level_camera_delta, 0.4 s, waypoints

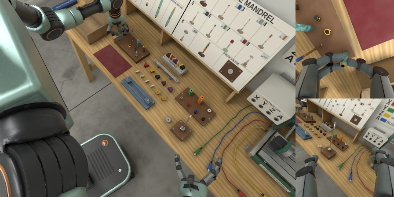R 209 732 115, 34 36 87, 90 -38 -19, 126, tips 0 -75 146, 12 74 147, -12 74 147. L -128 860 822, 3 100 5, -97 4 -23, 5, tips 0 12 129, 12 -10 130, -12 -10 131. Base. Camera 927, 4 90 44, 100 -4 0

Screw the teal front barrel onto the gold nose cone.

R500500500500500500500 L499497499501453499495t500497499i500502499m500502499 B500500500
